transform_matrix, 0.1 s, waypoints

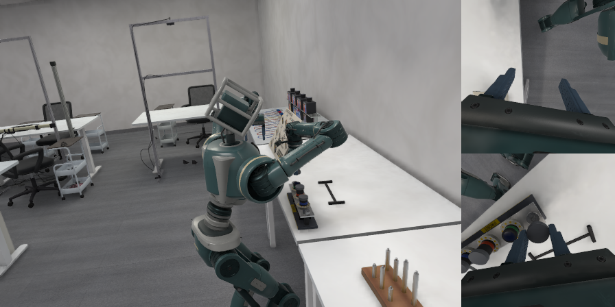R 348 5 134, 1 0 -100, 69 73 1, 38. L 258 241 261, -1 0 -100, -86 51 1, 80. Base. Camera -459 -1242 747, 34 88 -32, 91 -39 -11
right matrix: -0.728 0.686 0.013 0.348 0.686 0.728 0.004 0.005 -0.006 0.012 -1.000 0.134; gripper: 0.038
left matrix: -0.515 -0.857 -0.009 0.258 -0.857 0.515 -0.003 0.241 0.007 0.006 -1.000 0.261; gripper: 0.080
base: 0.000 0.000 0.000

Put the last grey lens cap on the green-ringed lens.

right matrix: -0.721 0.693 0.008 0.318 0.693 0.721 0.003 -0.040 -0.004 0.008 -1.000 0.133; gripper: 0.001
left matrix: -0.515 -0.857 -0.009 0.259 -0.857 0.515 -0.002 0.240 0.006 0.007 -1.000 0.262
